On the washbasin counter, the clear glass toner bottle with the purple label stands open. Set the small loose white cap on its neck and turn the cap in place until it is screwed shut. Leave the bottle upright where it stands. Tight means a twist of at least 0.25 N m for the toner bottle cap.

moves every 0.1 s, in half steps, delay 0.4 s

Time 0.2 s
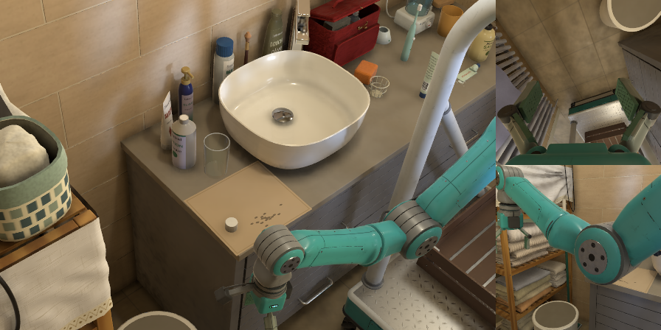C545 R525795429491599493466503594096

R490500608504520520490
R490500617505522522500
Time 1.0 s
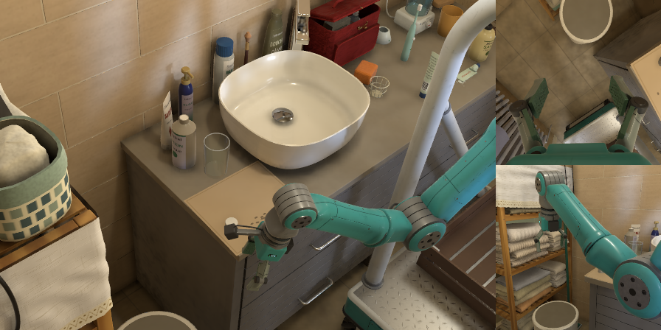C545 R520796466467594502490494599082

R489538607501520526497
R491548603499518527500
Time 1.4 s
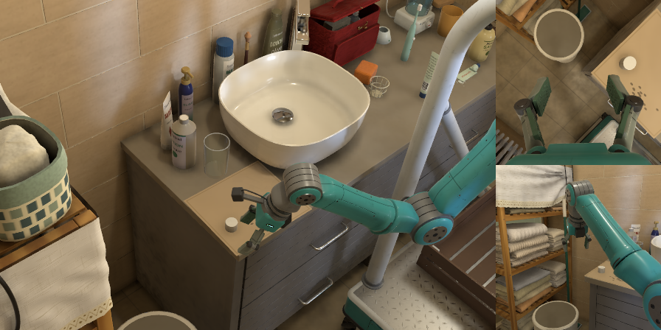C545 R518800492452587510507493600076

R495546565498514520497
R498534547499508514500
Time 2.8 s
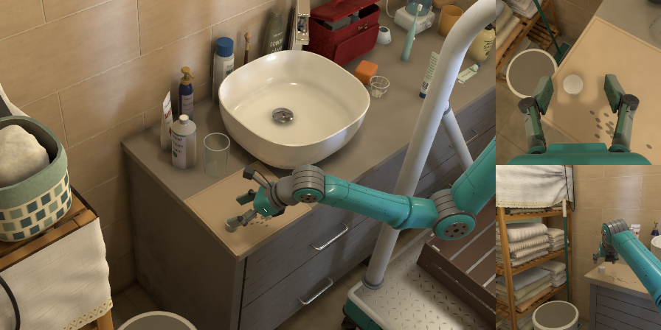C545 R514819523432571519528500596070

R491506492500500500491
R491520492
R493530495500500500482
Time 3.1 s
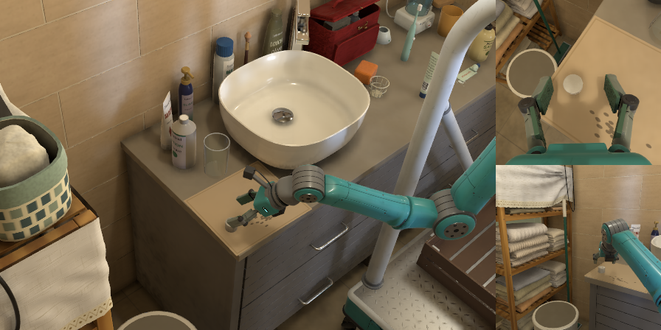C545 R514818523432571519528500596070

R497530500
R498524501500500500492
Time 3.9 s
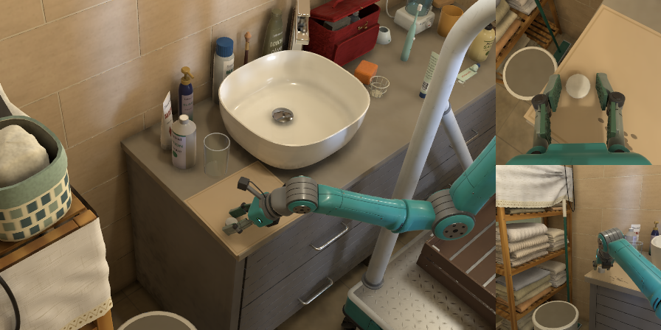C545 R511827522432571520528500596048

R500498500500500500460
hold
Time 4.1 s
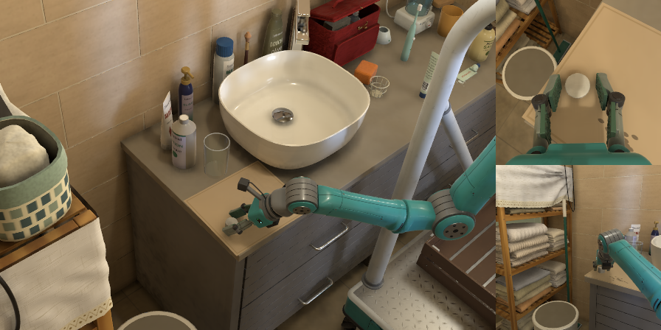C545 R511828522432571520528500596048

hold
hold
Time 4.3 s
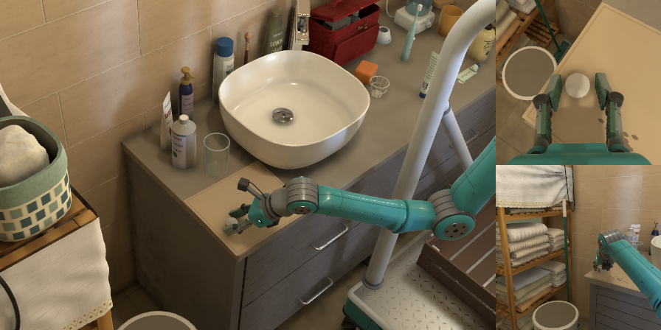C545 R512828522432571520528500596040

hold
hold
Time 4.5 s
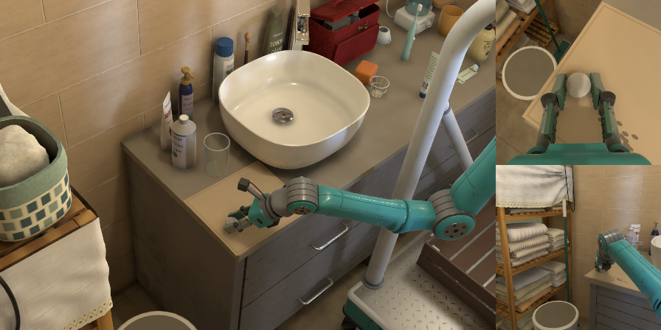C545 R511828522432571520528500596031

hold
R501482502
R500464506
R498438510
R496412514498504501500
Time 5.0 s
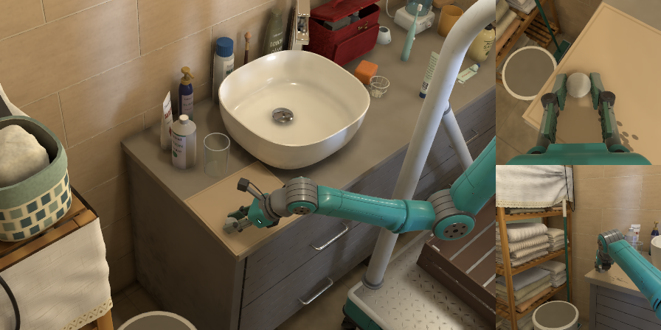C545 R511828522432571520528500596031

R493394519500506500500
R490388525500506500500
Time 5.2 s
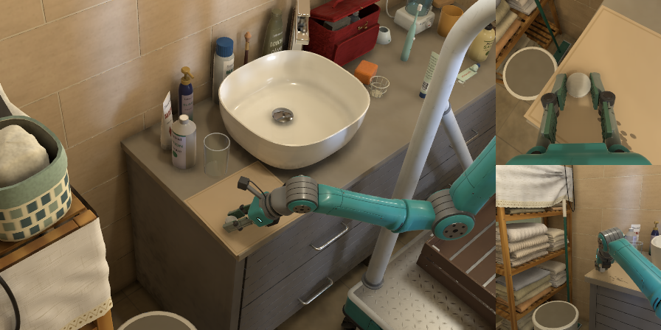C545 R511825522432571520527500596031

R483388538500508500500
R476398555500510500500
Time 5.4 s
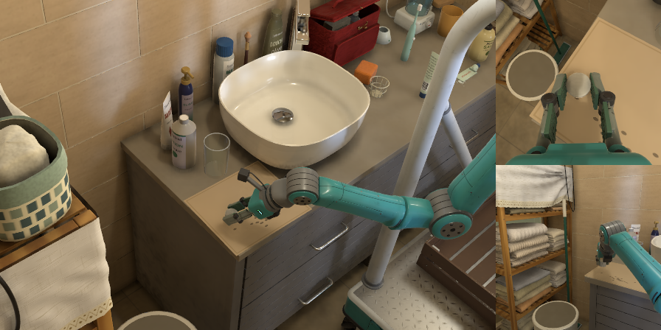C545 R511818523432571520528500596031

R467416573500512500500
R461434586500512500500
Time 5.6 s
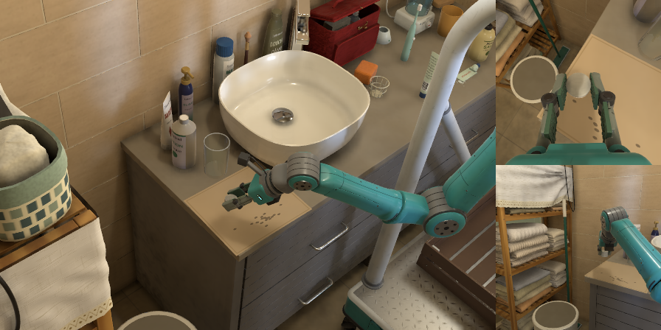C545 R510806526432571521530500595031

R456456596500510500500
R454472603500508500500
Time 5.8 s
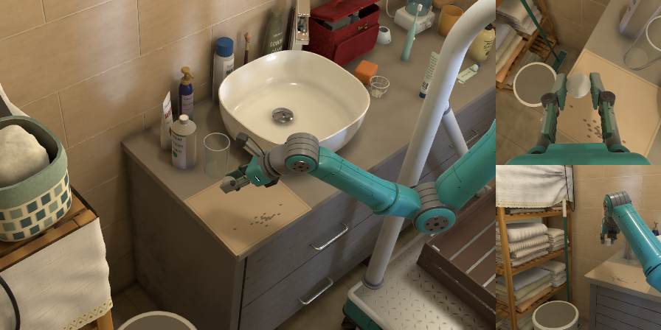C545 R508794531433571523533500594030

R454486603501508502500
R455494599501506502500
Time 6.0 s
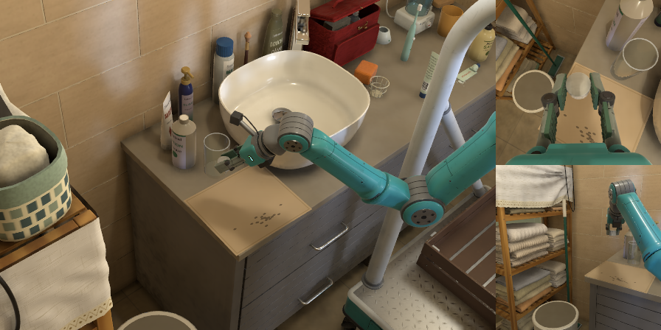C545 R503785539434571526537501593030

R462496585501504502500
R471498567
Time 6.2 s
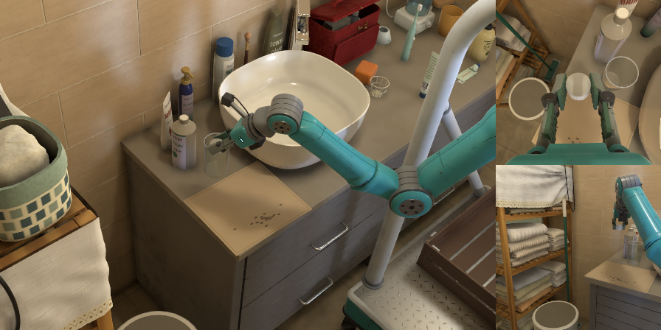C545 R498782550436571528541501591030

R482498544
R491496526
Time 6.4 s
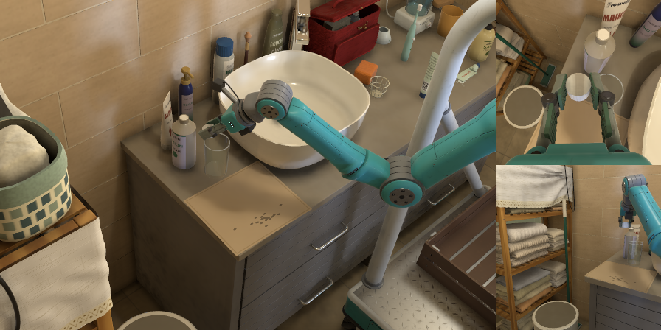C545 R492781562437571530543500590030

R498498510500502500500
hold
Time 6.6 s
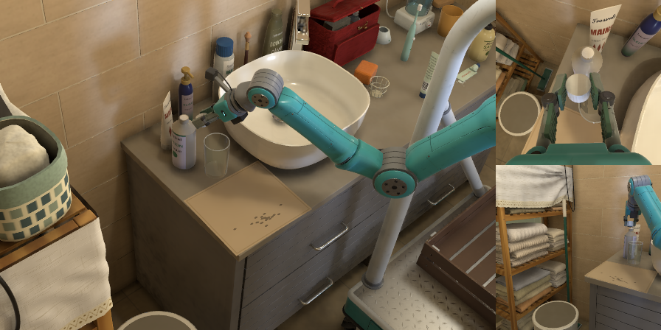C545 R488781571437571531544500590030

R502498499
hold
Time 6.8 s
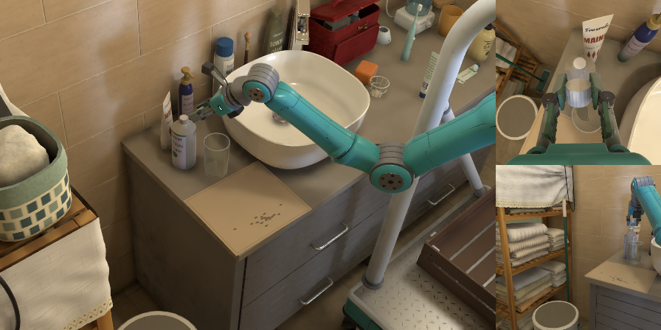C545 R486781575437571531544500590030

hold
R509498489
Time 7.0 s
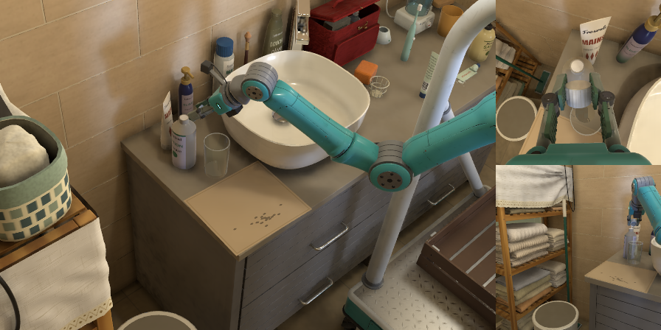C545 R486781576437571532545500589030

R516498473501500502500
R526502451504500505500
R538506428505502509500
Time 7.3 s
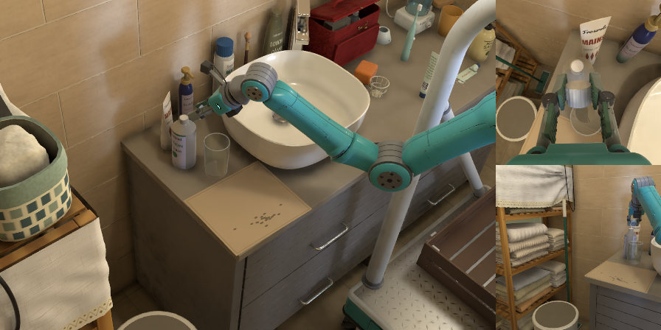C545 R486781576437571532545500589030

R547508410509504516500
R550512402514506522500
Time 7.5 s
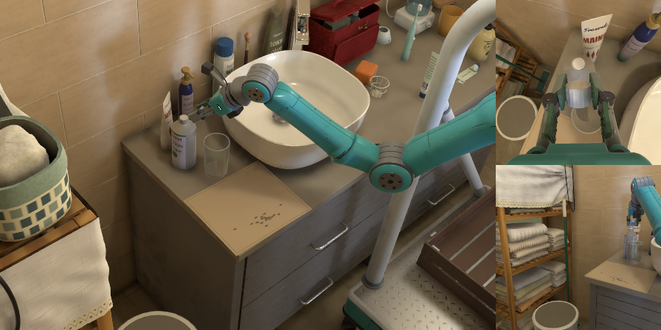C545 R487781574437571532545500589030

R552522400518506527500
R550532402518508530500
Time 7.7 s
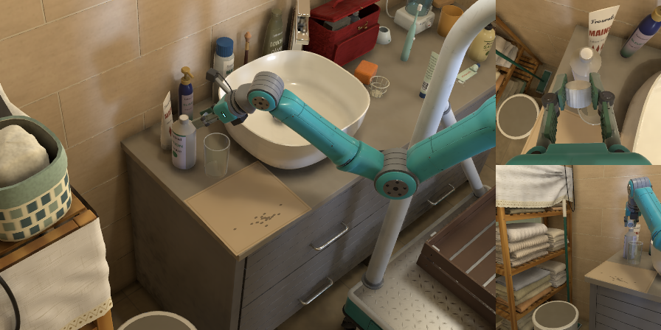C545 R490782567435569533545500589030

R548546406517508533500
R545558414517506533500
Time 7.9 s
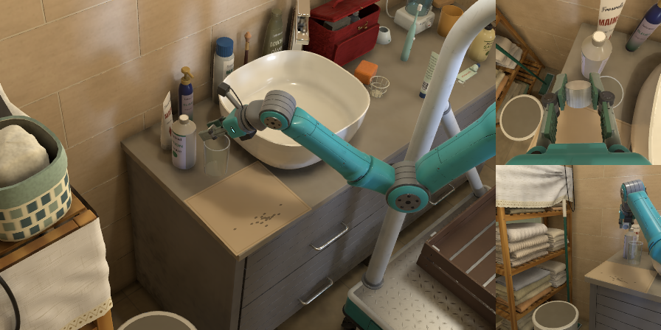C545 R495783557431563537547500588030

R538574425518506530500
R532588436516504525500
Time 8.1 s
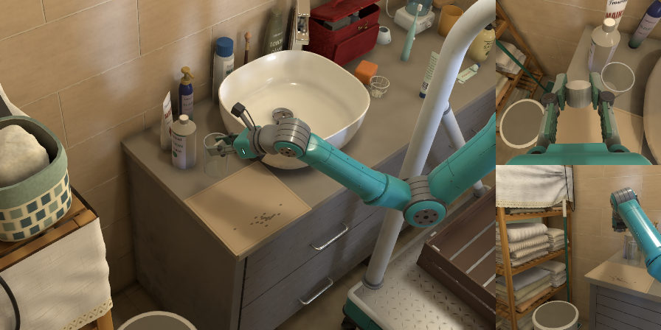C545 R501786546426553543549499587030

R527596448511502519500
R523594459506502513500
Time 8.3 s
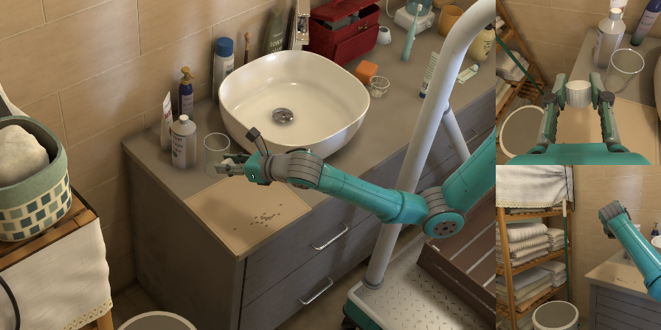C545 R506792536422540548552499585030

R516582473504500507500
R510566484
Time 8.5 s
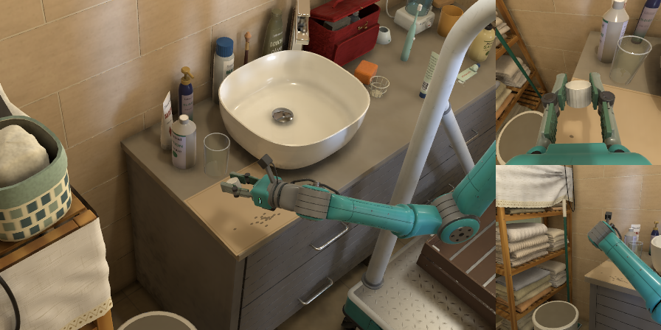C545 R510801528420529552554499584030

R505544493
R503526497
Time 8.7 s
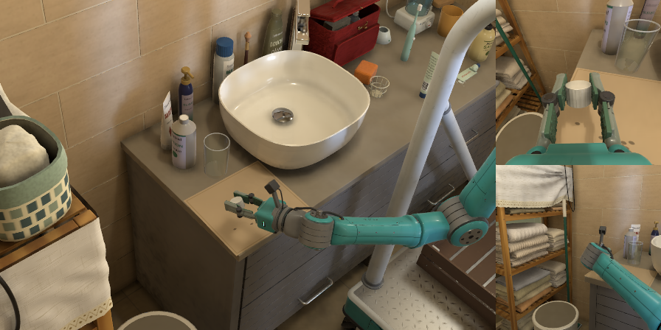C545 R513811522418521554555500583030

R501516502
R501510502
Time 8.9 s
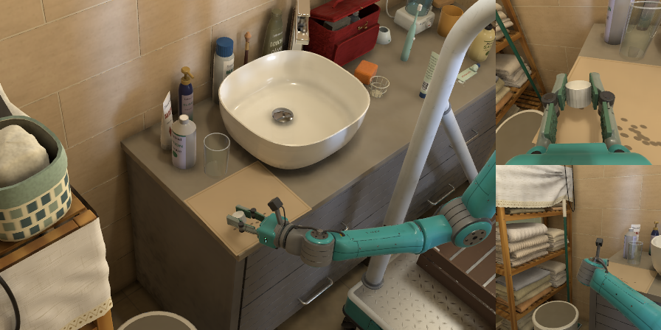C545 R514820519418518554555500584030

R501508502
R500504500
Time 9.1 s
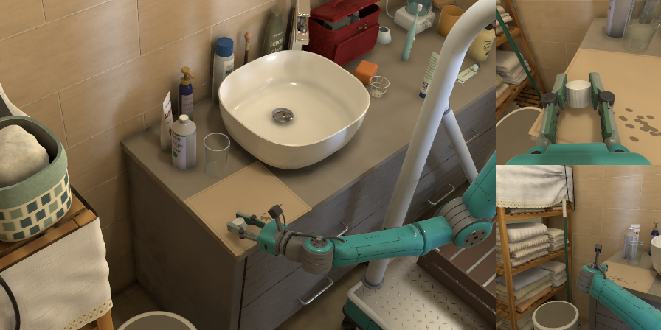C545 R515825519418519554555500584030

R500500500
hold
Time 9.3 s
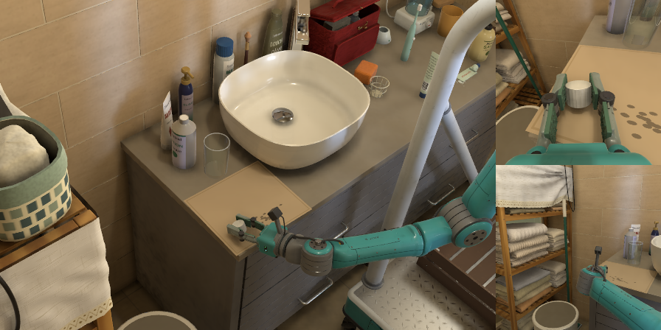C545 R515827519418519554555500584030

hold
hold
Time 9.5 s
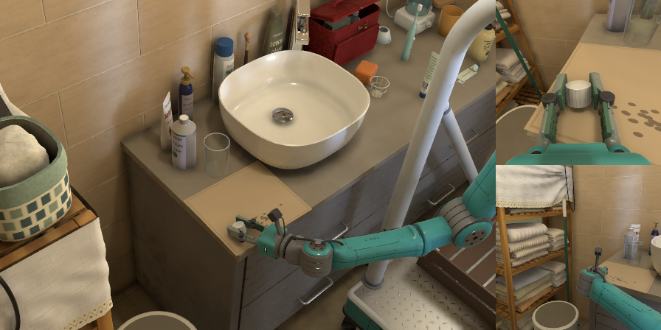C545 R515828519418519554555500584030

hold
hold
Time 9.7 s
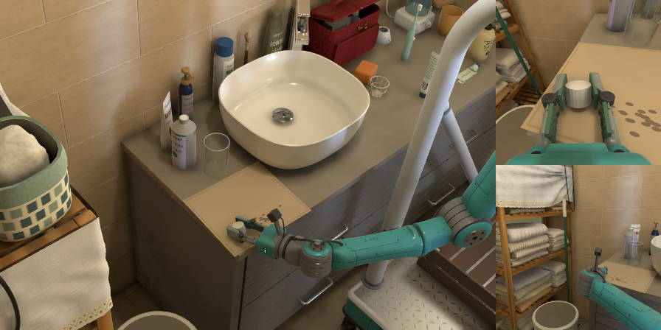C545 R515828519418519554555500584030

hold
hold
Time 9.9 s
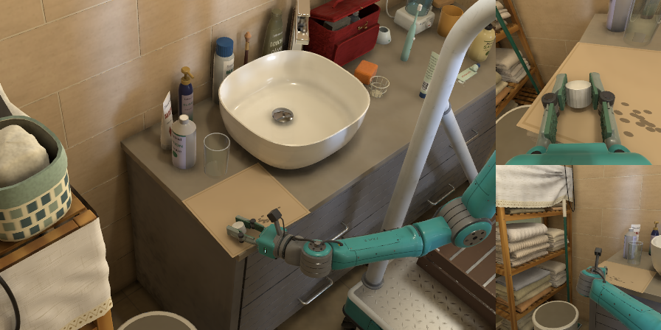C545 R515828519418519554555500584030

R501498502500500500518
hold
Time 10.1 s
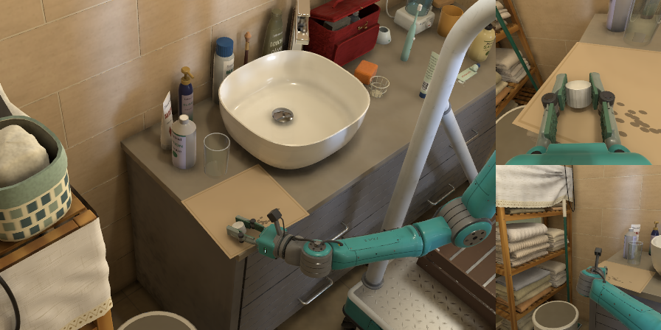C545 R515828519418519554555500584030

hold
hold
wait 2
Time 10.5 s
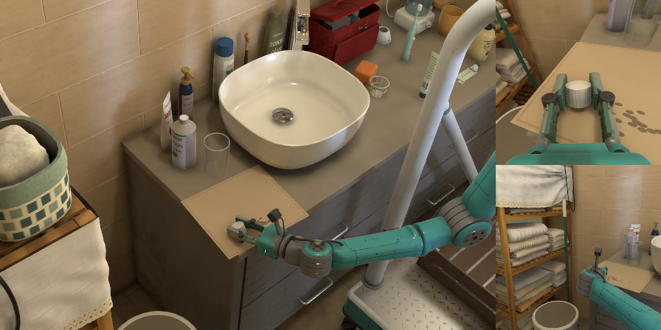C545 R515828519418519554555500584030

R503496500496500495500
R504496499491500487500
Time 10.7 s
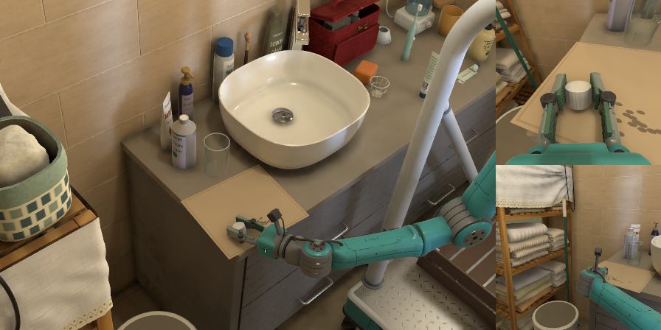C545 R515828519418519554555500584038

R507494499484502475500
R510492497475502461500
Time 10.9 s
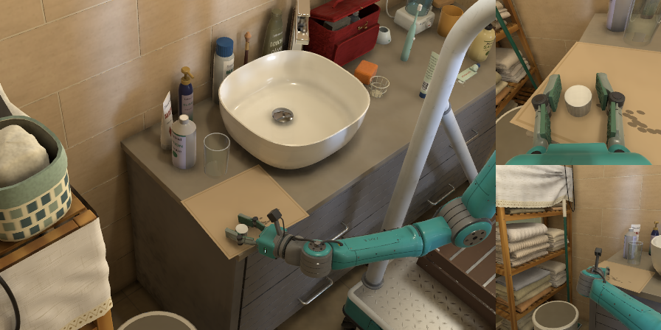C545 R515828519418519554555500584048

R510492494469500455500
R510494494469500455500
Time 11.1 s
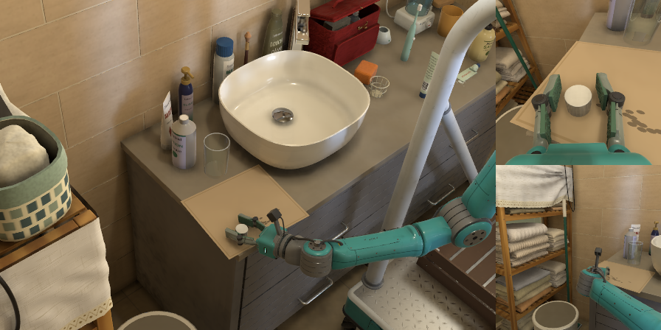C545 R515828519418521554555500584048

R509494492475500461500
R507494496482500473500
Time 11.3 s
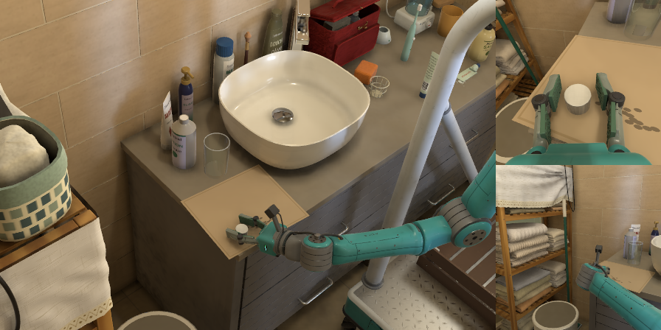C545 R515827519421531553555500583048

R504494499490500485500
R503498500495500494500
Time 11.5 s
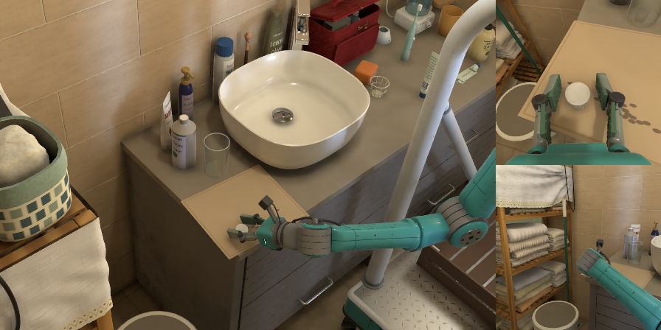C545 R516827518428550548555500583048

hold
hold
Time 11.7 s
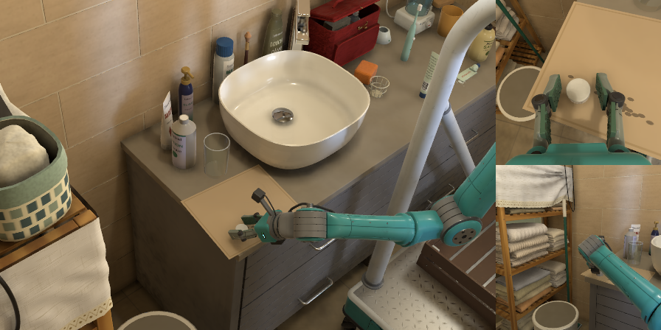C545 R517826517436565542555500583048

hold
hold
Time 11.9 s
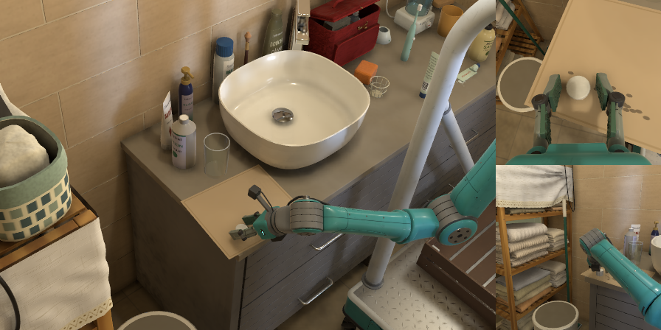C545 R518826517440570539555500584048

hold
R501496502
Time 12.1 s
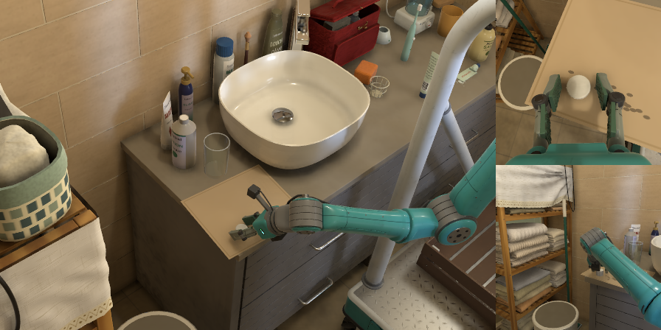C545 R518826517441571539555500584048

hold
R501498502
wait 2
R501502502
R503506500
R503506500
R503504500
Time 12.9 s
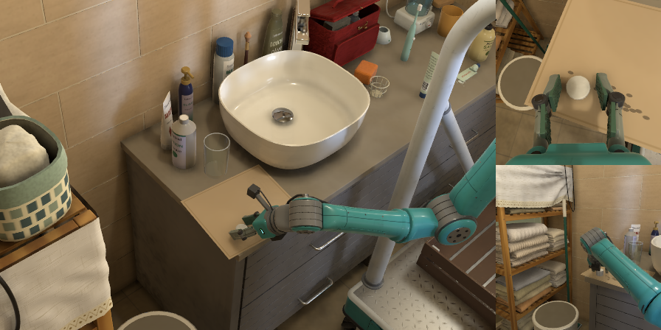C545 R518826517441571539555500583048

hold
hold
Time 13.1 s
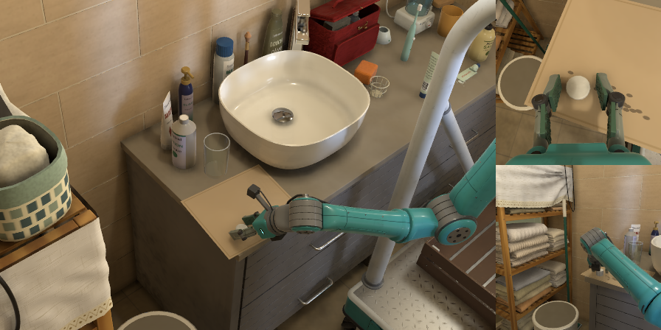C545 R518827517441571539555500583048

R500498500500500500477
hold
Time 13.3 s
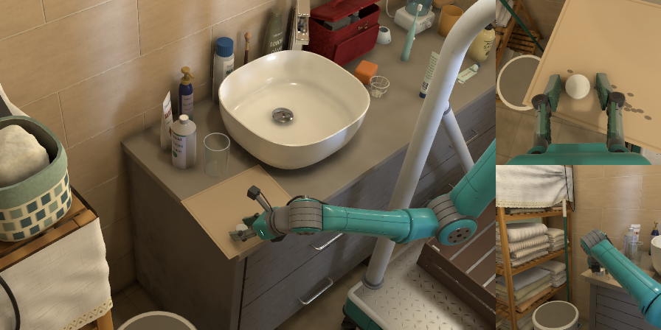C545 R518828517441571539555500583048

R501496502
R501496502
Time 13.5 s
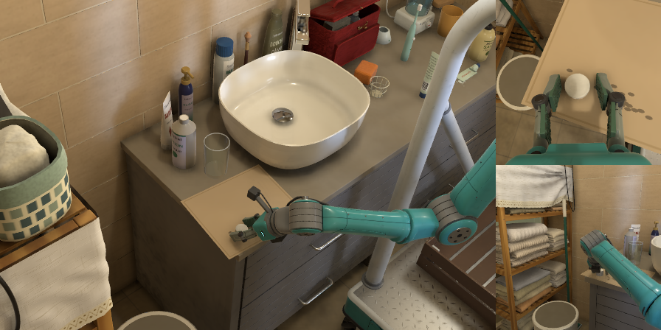C545 R518828517441571539555500583048

hold
hold
